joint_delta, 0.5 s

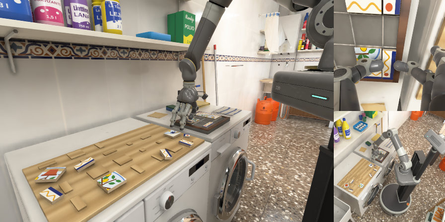R joints 65 48 10 104 -26 33 -102, 354 -452 40, 0 -2 -100, 63 78 -2, 19, tips 0 -23 158, 30 95 176, 0 19 160, -30 95 176. Torso joints 874. Base. Camera 425 402 324, 5 -96 -27, -100 -4 -1

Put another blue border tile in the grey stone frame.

R502510501495501496499485t500507497i500500500m500490495r500501500 B500500500
